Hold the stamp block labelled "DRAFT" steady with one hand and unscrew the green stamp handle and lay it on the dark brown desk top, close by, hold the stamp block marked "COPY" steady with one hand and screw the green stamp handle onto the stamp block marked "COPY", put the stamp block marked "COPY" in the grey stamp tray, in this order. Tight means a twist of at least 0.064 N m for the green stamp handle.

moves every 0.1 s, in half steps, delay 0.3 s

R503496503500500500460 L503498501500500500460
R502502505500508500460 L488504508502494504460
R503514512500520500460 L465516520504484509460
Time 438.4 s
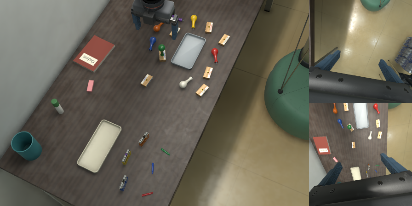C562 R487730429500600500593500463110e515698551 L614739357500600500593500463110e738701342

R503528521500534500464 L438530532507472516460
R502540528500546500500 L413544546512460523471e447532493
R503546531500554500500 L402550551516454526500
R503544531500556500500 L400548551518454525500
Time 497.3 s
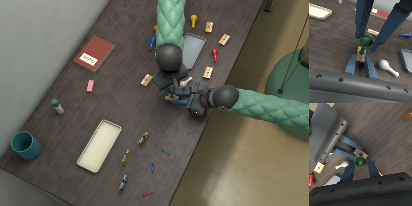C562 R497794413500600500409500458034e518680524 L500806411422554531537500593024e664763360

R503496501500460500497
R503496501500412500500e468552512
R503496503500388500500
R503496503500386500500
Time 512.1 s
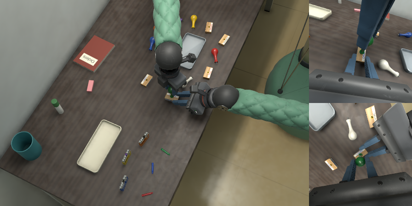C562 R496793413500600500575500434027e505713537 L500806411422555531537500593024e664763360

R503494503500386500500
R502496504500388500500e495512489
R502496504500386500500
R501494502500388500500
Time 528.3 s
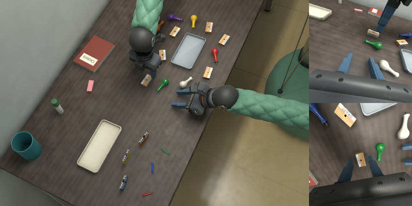C562 R474800435500600500584500446043e519684539 L499806411422555531537500593045e664763360

R503514501
hold
hold
hold
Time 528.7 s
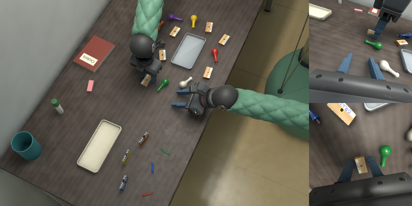C562 R474808435501600500585500447043e516687537 L499806411422555531537500593045e664763360

R503496503501500502479
hold
R503496501
hold
R503488501500500500495
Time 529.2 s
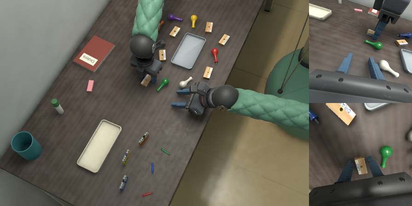C562 R474809435500600500585500447043e516687536 L499806411422555531537500593045e664763360

R503472501
R504454500500478500500
R507440497500440500500e492524521
R517442488500410500500e487536519
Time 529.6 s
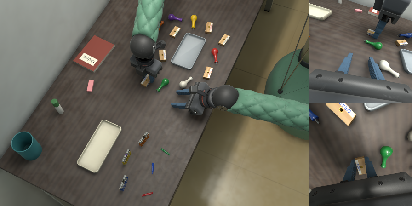C562 R474808435500600500585500447025e516687536 L499806411422555531537500593045e664763360

R529456472500398500500e480542505
R539472460500392500500e474548490
R545486453500390500500e469552479
R547492453500392500500e470550472
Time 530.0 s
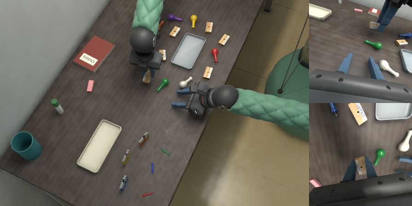C562 R475799434500600500596500473025e517689542 L499806411422555531537500593045e664763360

R549494452500390500500e473542464
R549498452500404500500e478530457
R548504454498430501500e484516450
R537516466498456501500
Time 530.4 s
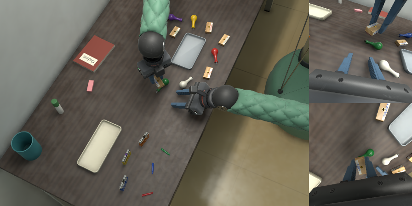C562 R484794424500600500581500558025e512697541 L499806411422555531537500593045e664763360

R520530482
R509536496
R503526501499500498500
R501512502
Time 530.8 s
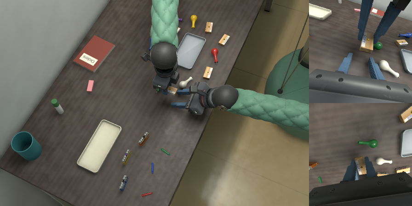C562 R493796414499600500539500592025e510700534 L499806411422555531537500593045e664763360

L503496503
R503498503
hold
L503496501
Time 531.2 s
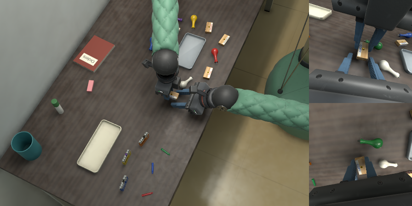C562 R493803414500600500537500593025e508702532 L499806411422555531537500593045e664763360

hold
hold
hold
hold
R502508504
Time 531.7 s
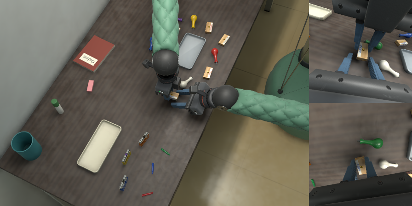C562 R494803414500600500537500593025e508702532 L499806411422555531537500593045e664763360

R502518504
R501522502
R501514502
R503508501
R503504503
hold
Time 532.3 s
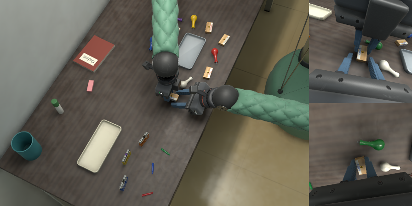C562 R493807414500600500537500593025e508703531 L499806411422555531537500593045e664763360

hold
hold
R503498501500500500517 L503496501500500500460
L503496501500500500460
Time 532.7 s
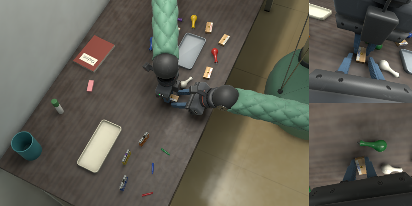C562 R493809414500600500537500593025e507704531 L499806411422555531537500593045e664763360

L503496503500500500460
L503496503500500500460
hold
hold
R502488504
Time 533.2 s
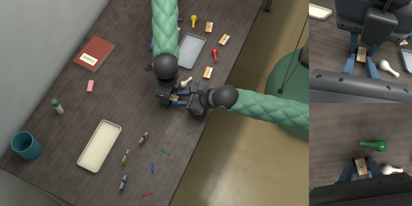C562 R493809414500600500537500593042e507704531 L499806411422555531537500593024e664763360

R502476504
R503460501497496503500e503490497
R501446502494486507500e505490511
R501444508489474514500e504506533
